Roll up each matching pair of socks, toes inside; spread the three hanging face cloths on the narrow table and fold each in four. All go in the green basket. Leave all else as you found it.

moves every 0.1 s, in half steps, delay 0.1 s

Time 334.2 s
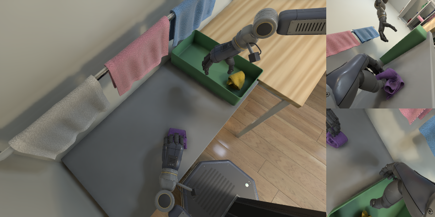C566 R553651358513599491402514514073t515502624i521591625m504591625r487591622l473590609e644574343 L510680293510569571481572433010t515466624i521440625m504441625r487445622l472444609e549663185

L499496496487498499500t500503500i500498500m500497500r500494500l500493500
L499496496482498498500t500505500i500496500m500495500r500491500l500491500
L501498494478498496500i500496500r500491500l500492500
L500496493475496495500t500504500i500496500m500496500r500494500l500494500
L500496493475496495500m500498501l500496500
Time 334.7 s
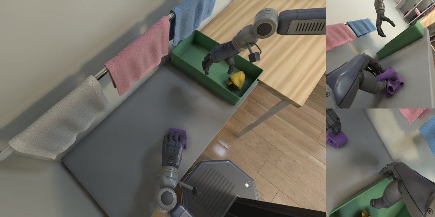C566 R553651358513599491402514514073t515502624i521591625m504591625r487591622l473590609e644574343 L509680292511581558485559420020t515471624i521435625m504435625r487435622l472434609e548663186

L500496493475496495500t500503500i500497500m500497500r500497500l500496500
L498496494476498497500m500498500
L498496494477498499500t500504500i500496500m500496500r500496500l500496500
L500498493478498500500
L502498492482500502500t500505500i500496500m500496500r500496500l500496500
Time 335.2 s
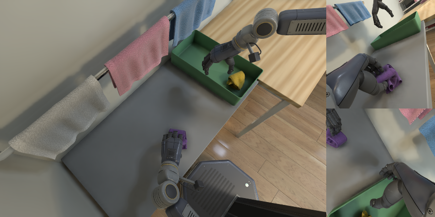C566 R553651358513599491402514514073t515502624i521591625m504591625r487591622l473590609e644574343 L509680290512592538488539409029t515475624i521431625m504431625r487430622l472428609e544665190

L502496492485500503500r500497500
L500496493484500501500t500504500i500496500m500496500r500496500l500496500
L499496491484500501500t500503500r500497500
L499498491483500504500t500504500i500496500m500496500r500496500l500496500
L499498491483500504500t500504500m500497500r500497500l500497500
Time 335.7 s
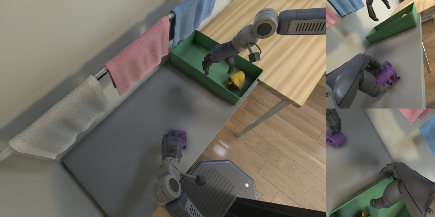C566 R553651358513599491402514514073t515502624i521591625m504591625r487591622l473590609e644574343 L509679287510597523488524404040t515480624i521425625m504426625r487425622l472423609e541666194

L500498490484500501500t500504500i500497500m500496500r500496500l500496500
L500498490484500501500t500504500i500497500m500497500r500496500l500497500
L500498490485500503500t500504500i500496500m500496500r500496500l500496500
L499498488487500502500t500504500i500496500m500496500r500496500l500497500
L499498488488500501500i500496500l500497500
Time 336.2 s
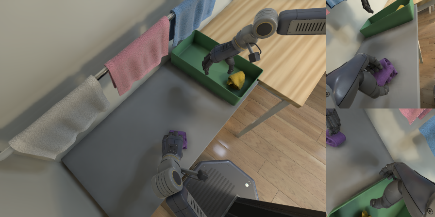C566 R553651358513599491402514514073t515502624i521591625m504591625r487591622l473590609e644574343 L509679284508599508488509401051t514486624i521420625m504420625r487419622l472417609e538666199

L499500488488500501500t501504500i500496500m500497500r500497500l500497500
L500500490487500502500m500497500r500497500l500496500
L502500492489500502500t500503500i500497500m500497500r500497500l501498500
L500502493492502503500t500503500m500497500r500497500l501497500
L499502496493502500500i500498500
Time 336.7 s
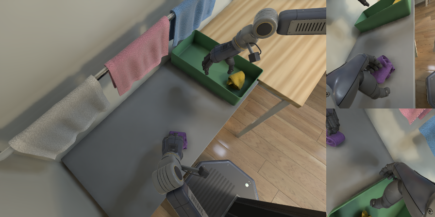C566 R553651358513599491402514514073t515502624i521591625m504591625r487591622l473590609e644574343 L509680282506600498487499401060t515491624i521415625m504415625r487415622l473413609e536666202

L501500497494500499500
L501496497496500501500
L501492497t500501500i500499500m500499500r500499500
L499488498498500501500
L499484498
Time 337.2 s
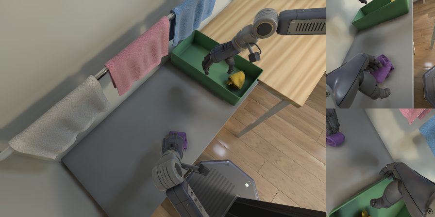C566 R553651358513599491402514514073t515502624i521591625m504591625r487591622l473590609e644574343 L509678282506600494487495401064t515493624i521414625m503414625r487413622l473411609e534666205

L501480497498500501500
L501480497497500499500
L500484500
L500488500
L501494497
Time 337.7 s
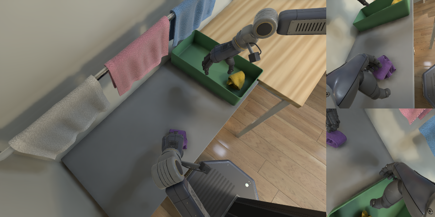C566 R553651358513599491402514514073t515502624i521591625m504591625r487591622l473590609e644574343 L509674282506600493487493401064t515493624i521414625m503414625r487413622l473411609e532666208

hold
hold
hold
hold
hold
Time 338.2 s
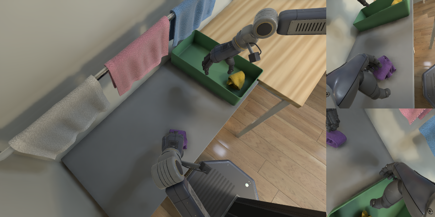C566 R553651358513599491402514514073t515502624i521591625m504591625r487591622l473590609e644574343 L509674282506600493487493401064t515493624i521414625m503414625r487413622l473411609e532666209

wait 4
R495500493500504500500 L498492494500498500500t500501500i500499500m501499500r500499500l500499500
R492502488500508500500e493506505 L493484490500496500500t500504500i500497500m501497500r500496500l500497499
R486502483500512500500e495512506 L487474487500494500500m500497500
R480502477499516498500e490510510 L482470484500492500500i500497500m500497500l500498499
R475504471501520497500e477504513 L474472479500488500500t500502500i500497500m500497500r501498500l499497499
